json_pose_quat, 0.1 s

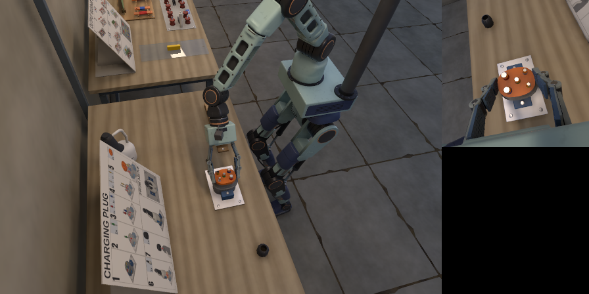R 454 333 89, 0 59 -81, 100 0 0, 75. Base. Camera 646 880 999, -18 -58 -79, -97 24 4
{"arm": {"position": [0.454, 0.333, 0.089], "rotation": [0.218, -0.671, -0.674, -0.219], "gripper": 0.075}, "base": [0.000, 0.000, 0.000]}

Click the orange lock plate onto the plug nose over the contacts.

{"arm": {"position": [0.454, 0.333, 0.091], "rotation": [0.218, -0.672, -0.674, -0.218], "gripper": 0.066}}
